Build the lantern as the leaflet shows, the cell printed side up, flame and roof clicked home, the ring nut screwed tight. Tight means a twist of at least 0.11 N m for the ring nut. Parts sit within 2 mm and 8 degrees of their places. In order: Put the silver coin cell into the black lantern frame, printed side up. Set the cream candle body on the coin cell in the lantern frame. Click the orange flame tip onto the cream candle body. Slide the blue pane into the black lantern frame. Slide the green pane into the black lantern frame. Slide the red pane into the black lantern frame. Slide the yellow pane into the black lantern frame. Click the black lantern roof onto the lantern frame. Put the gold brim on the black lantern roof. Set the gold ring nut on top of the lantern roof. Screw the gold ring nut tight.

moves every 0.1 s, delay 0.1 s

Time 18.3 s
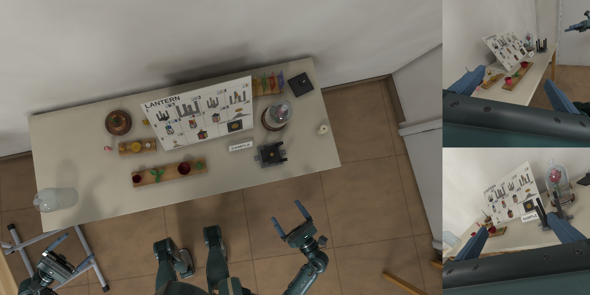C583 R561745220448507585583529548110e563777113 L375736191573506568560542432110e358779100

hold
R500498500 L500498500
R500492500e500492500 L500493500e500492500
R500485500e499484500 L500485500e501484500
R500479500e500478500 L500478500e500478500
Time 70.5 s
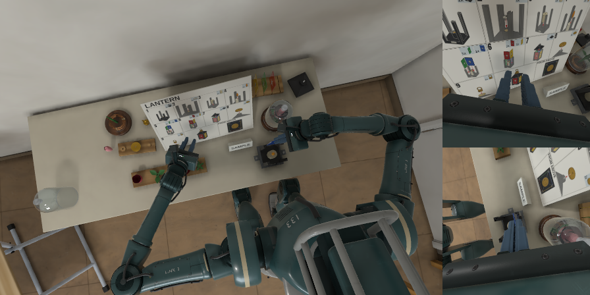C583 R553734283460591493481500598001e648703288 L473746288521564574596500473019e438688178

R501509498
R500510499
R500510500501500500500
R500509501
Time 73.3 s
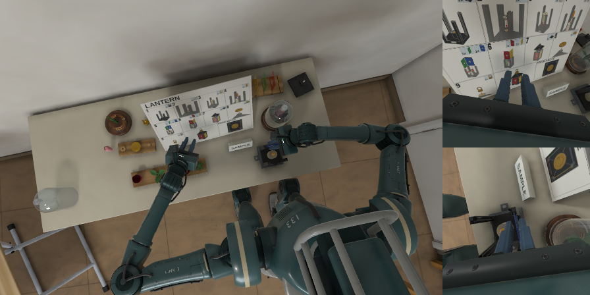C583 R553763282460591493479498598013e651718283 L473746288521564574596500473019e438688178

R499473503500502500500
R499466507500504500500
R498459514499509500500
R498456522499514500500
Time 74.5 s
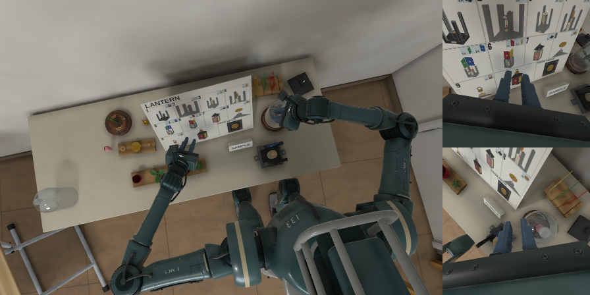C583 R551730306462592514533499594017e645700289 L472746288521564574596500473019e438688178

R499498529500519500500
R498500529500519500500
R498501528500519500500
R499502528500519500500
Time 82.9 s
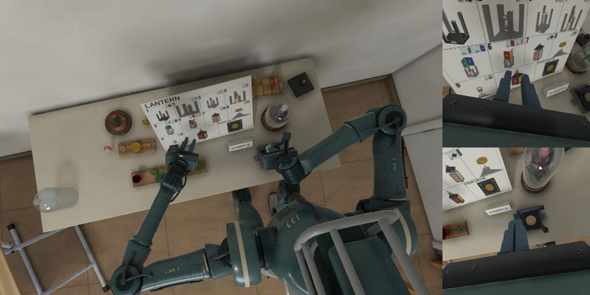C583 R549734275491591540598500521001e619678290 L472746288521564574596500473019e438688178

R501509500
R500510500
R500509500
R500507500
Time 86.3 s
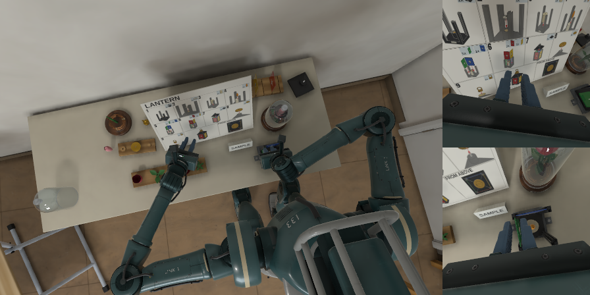C583 R550751278490590542598500522017e619688291 L473746288521564574596500473019e438688178

R505463542
R505463544502501501500
R506465545502501500500e518480496
R506469546502501500500
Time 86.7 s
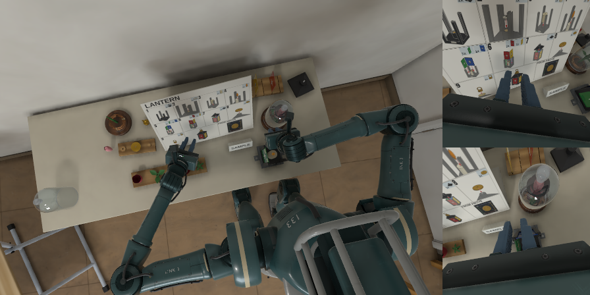C583 R552735296490589544598501520017e629680291 L473746288521564574596500473019e438688178

R507477550502501501500
R507487554502501501500
R507500555503501500500
R507511554503502500500
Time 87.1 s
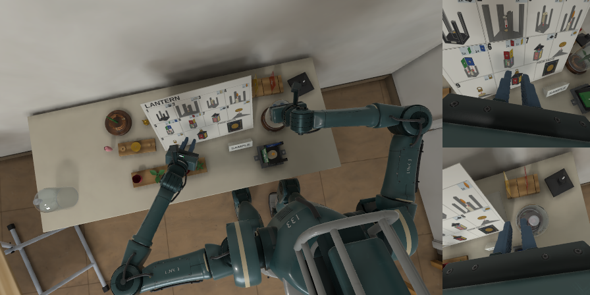C583 R555727317491588546598500519017e635676290 L473746288521564574596500473019e438688178

R508522552
R507528549502501501500
R506531546503501501500
R505531543503501500500
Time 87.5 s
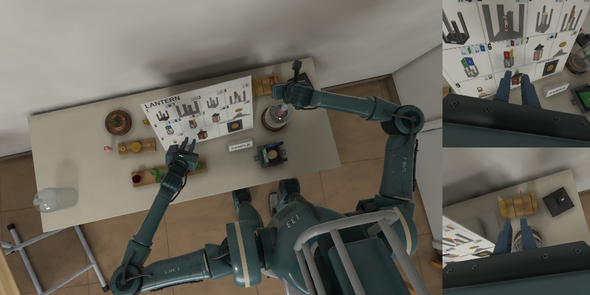C583 R558736339491587549599500517017e635682291 L473746288521564574596500473019e438688178

R504530535502501500500
R503528524
R501522513e495509500
R499516505501500500500
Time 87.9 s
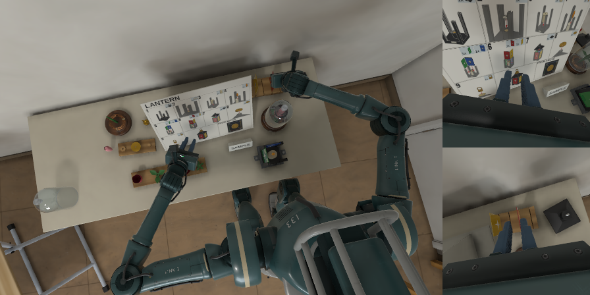C583 R559748353492586550599500516017e631690291 L472746288521564574596500473019e438688178

R498508501
R499504500
hold
hold
R500507502
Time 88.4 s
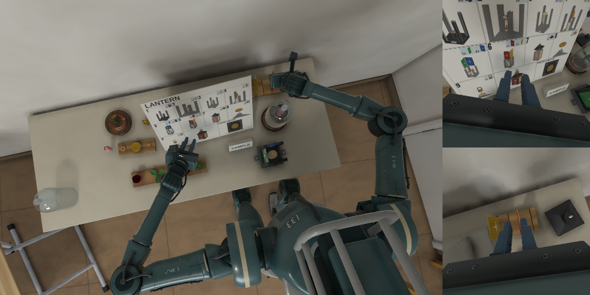C583 R559751353492586551599500516017e630692292 L472746288521564574596500473019e438688178

R499515505
R499523508501500500500
R500525509
R500523508
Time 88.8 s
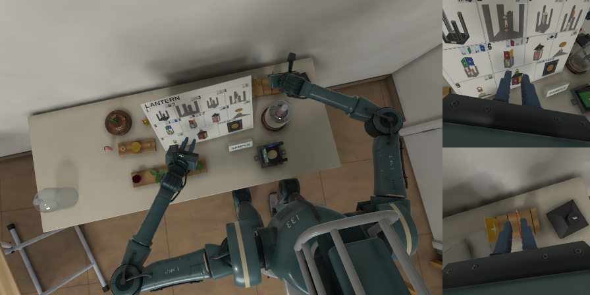C583 R559756355492586551599500516017e628695292 L473746288521564574596500473019e438688178

R499517507
R499513505
R499510504
hold
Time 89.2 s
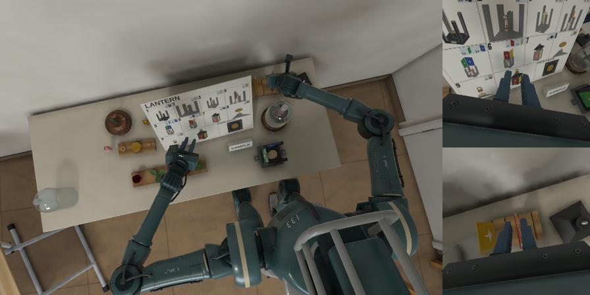C583 R558764358492585551599500516017e625700291 L473746288521564574596500473019e438688178

hold
R500500500
R500500500500500500493
hold
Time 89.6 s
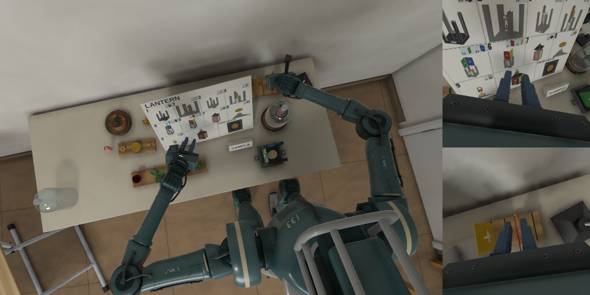C583 R558765359492585551599500516017e625700291 L473746288521564574596500473019e438688178

R500500500500500500496
R500500500500500500497
R500500500500500500497
hold
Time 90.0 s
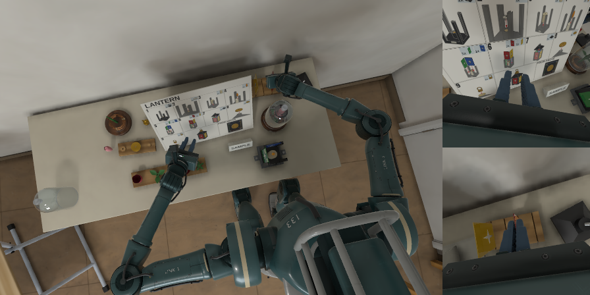C583 R558765359492585551599500516003e625701291 L473746288521564574596500473019e438688178

R500498500
R500494500
R500488500500500500497
R500484500
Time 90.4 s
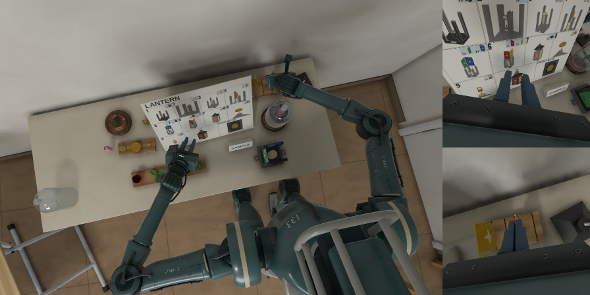C583 R558764359492585551599500516001e625700291 L473746288521564574596500473019e438688178

R500485500
R500489500
R500493500
hold
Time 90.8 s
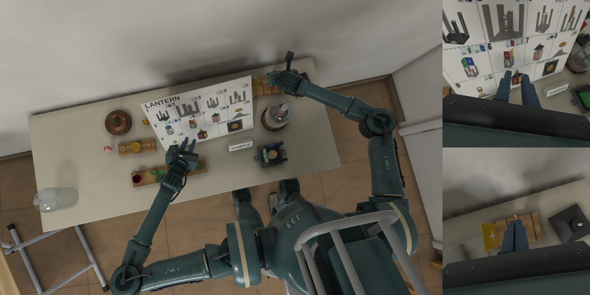C583 R558759359492585552599500516001e626697291 L473746288521564574596500473019e438688178

hold
hold
R503494495500497500500
R506486490500494500500
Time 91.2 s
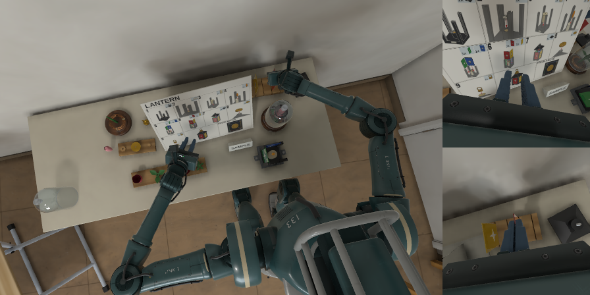C583 R558758359492585551599500516001e626697291 L473746288521564574596500473019e438688178

R512475482500489500500
R516466475500485500500
R520461471500483500500e546475492
R521459469500483501500
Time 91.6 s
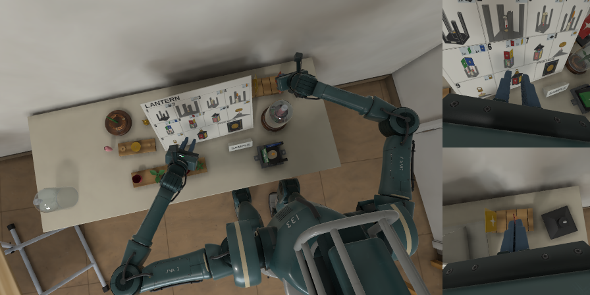C583 R564746350483585549594499533001e638691291 L473746288521564574596500473019e438688178

R521459468499482500500
R521459468499482500500
R520459468500482500500
R520459467500482500500
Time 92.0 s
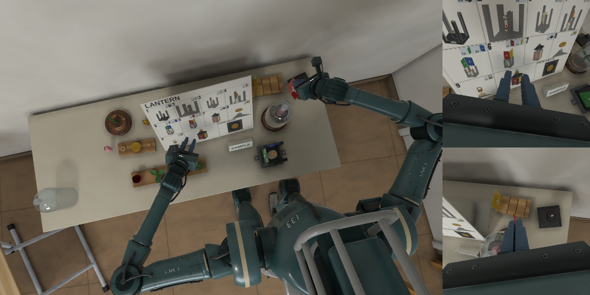C583 R573729336471585543583500556001e657682285 L473746288521564574596500473019e438688178

R519461466499481500500
R516465465499481500500
R512473463500481500500
R507482462500480500500e519497485
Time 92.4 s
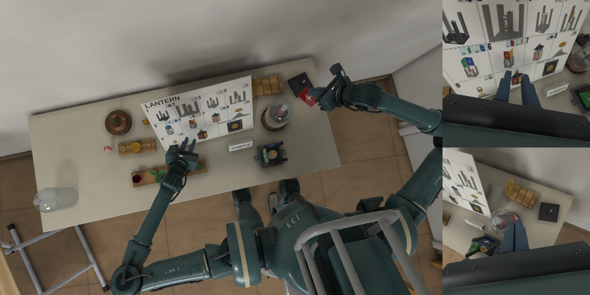C583 R580714322461585534565499576001e670678276 L473746288521564574596500473019e438688178

R501491461499480500500e514497488
R496498461499480500500
R491506460499480500500
R488512459500481500500
